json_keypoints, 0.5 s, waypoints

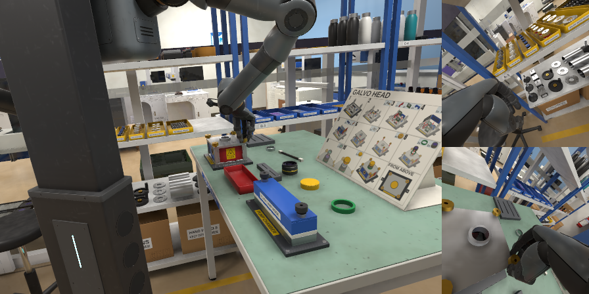R 432 -273 106, -1 0 -100, 95 -30 -1, 16, tips 16 30 123, 25 63 124, 6 64 124, -14 42 56. L 300 375 89, 0 -1 -100, -71 -70 1, 12, tips 16 -32 123, 25 -61 124, 6 -61 125, -13 -40 67. Base. Camera -589 -522 377, 91 31 -28, 30 -95 -8
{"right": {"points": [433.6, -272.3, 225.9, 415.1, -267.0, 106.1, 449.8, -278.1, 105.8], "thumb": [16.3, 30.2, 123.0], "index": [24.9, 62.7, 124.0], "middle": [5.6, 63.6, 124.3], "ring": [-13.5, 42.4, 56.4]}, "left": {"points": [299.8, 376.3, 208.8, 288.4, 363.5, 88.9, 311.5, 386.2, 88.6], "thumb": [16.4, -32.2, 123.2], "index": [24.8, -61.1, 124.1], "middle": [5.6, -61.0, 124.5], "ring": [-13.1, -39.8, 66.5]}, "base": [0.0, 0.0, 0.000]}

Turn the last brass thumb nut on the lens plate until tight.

{"right": {"points": [435.6, -271.8, 225.9, 428.9, -262.7, 106.0, 439.8, -281.2, 105.9], "thumb": [18.8, 37.3, 121.7], "index": [25.0, 60.3, 123.5], "middle": [5.6, 62.2, 123.2], "ring": [-13.5, 43.4, 56.4]}, "left": {"points": [301.1, 375.9, 207.4, 289.6, 363.0, 87.6, 312.7, 385.7, 87.3], "thumb": [16.5, -32.6, 123.2], "index": [24.2, -60.2, 124.2], "middle": [5.6, -60.2, 124.5], "ring": [-13.2, -39.8, 66.6]}}
